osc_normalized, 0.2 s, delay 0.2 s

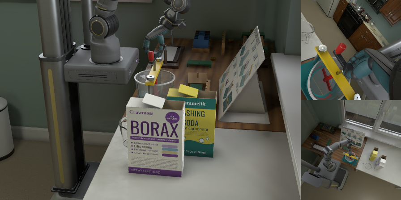R 310 -200 228, 1 -6 -100, -96 -28 1, 18, tips 13 23 104, 18 54 105, 3 53 105. Base. Camera 578 -1877 821, -15 89 -42, 99 16 -1

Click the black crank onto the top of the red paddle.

[-0.003, 0.001, -0.029, 0.000, 0.000, 0.000, 0.93, 0.000, 0.000, 0.000, 0.000, 0.000, 0.000, 0.000, 0.000, 0.000, 0.000, 0.000, 0.000]
